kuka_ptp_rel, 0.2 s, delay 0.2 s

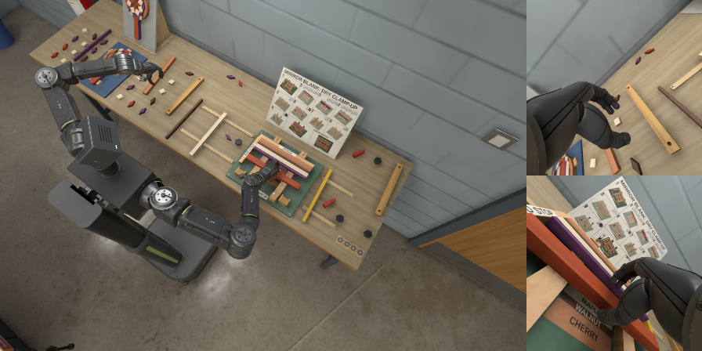R joints 76 86 -104 119 1 -39 85, 503 -398 62, 39 -15 -91, 92 1 39, 45, tips 12 11 104, 20 68 105, 5 68 105, -8 34 55, -18 33 50. L joints 123 67 -115 115 76 -65 51, 522 288 231, 0 0 -100, -100 0 0, 40, tips 13 -13 104, 20 -66 105, 5 -65 105, -9 -34 55, -18 -33 50. Torso joints 734. Base. Camera 0 -693 1355, 32 23 -92, 56 -83 0

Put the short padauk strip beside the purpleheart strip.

R: PTP_REL {A1 0.06, A2 -2.29, A3 0.71, A4 -3.02, A5 -0.39, A6 1.21, A7 0.97}
R: GRIP(45.3)
L: PTP_REL {A1 -0.06, A2 -0.07, A3 -0.02, A4 -0.13, A5 0.02, A6 0.07, A7 -0.05}
L: GRIP(39.5)
